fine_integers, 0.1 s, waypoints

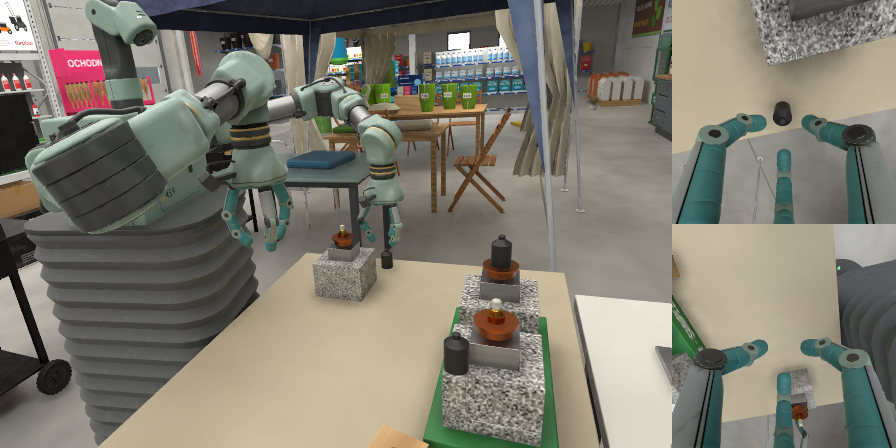R 360 -196 229, 0 0 -100, -56 83 0, 44, tips 0 -30 146, 26 15 146, -26 15 146. L 517 182 81, 0 0 -100, -99 -10 0, 47, tips 0 31 147, 27 -16 147, -27 -16 147. Base. Camera 620 -831 476, -20 92 -33, 98 19 -8
36015,-19561,22896,-9274,30011,5,4375,0,-2959,14646,2600,1514,14641,-2588,1507,14647,51719,18183,8092,23313,-21024,-67,4664,0,3144,14681,2693,-1582,14683,-2718,-1553,14667,0,0,0

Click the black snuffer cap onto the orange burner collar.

36031,-19636,22874,-9273,29993,-19,4360,0,-2949,14645,2605,1526,14635,-2592,1520,14642,51794,18018,6510,23263,-21114,-38,4714,0,3133,14672,2701,-1572,14679,-2765,-1572,14664,17,-33,-4
